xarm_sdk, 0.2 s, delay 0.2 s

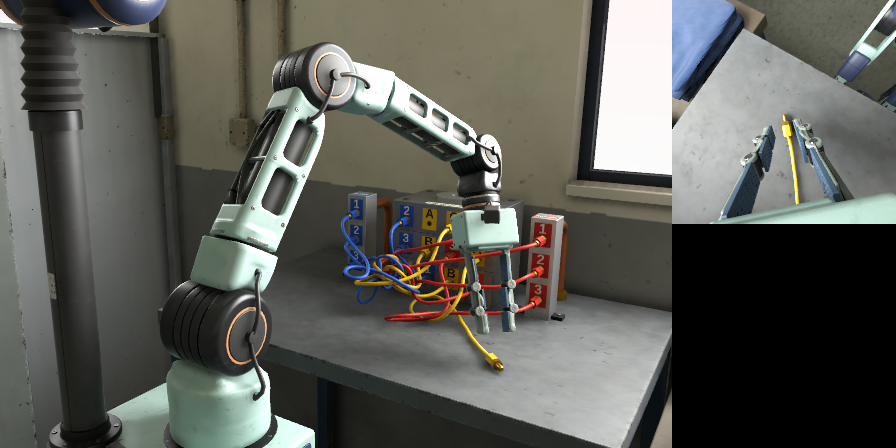R 456 -213 80, -25 -28 -93, -74 67 0, 34. Base. Camera -515 -555 474, 81 55 -23, 56 -83 0
arm.set_servo_cartesian([456.4, -213.0, 79.7, -179.9, -21.9, -132.5])
arm.set_gripper_position(207)
base.move(0.0, 0.0, 0.0)

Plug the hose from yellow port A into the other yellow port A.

arm.set_servo_cartesian([459.1, -210.4, 40.2, -179.8, -22.3, -134.5])
base.move(0.2, 0.0, 0.0)
